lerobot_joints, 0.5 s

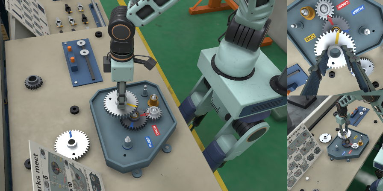R joints -39 24 -46 121 24 44 -8, 430 -5 141, 0 -1 -100, 25 97 -1, 39. Torso joints 406. Base. Camera 605 551 828, -27 -60 -75, -94 34 7
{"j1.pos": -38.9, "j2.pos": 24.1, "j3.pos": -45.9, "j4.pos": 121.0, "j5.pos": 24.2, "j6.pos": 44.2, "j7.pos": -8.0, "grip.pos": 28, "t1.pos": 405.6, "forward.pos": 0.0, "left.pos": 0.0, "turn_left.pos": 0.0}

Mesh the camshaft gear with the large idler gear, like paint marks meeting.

{"j1.pos": -33.6, "j2.pos": 27.6, "j3.pos": -49.5, "j4.pos": 118.8, "j5.pos": 28.5, "j6.pos": 45.9, "j7.pos": 1.2, "grip.pos": 19, "t1.pos": 406.0, "forward.pos": 0.0, "left.pos": 0.0, "turn_left.pos": 0.0}
